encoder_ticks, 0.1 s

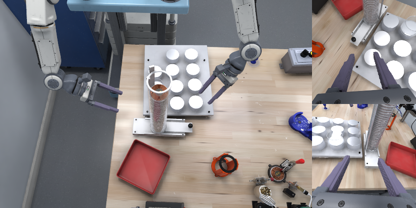R joints 4 55 92 74 63 33, 782 -15 148, 11 85 -51, 99 -9 6, 69. L joints 35 43 97 50 49 54, 750 342 157, 37 -46 -81, -80 -60 -3, 46. Torso joints 821. Camera 1131 155 992, -38 -2 -93, -4 100 0
2099,2675,3098,2892,2764,2422,69,2449,2540,3154,2623,2611,2664,46,821

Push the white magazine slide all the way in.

2032,2771,2922,2850,2731,2552,67,2419,2689,2954,2629,2708,2665,46,821
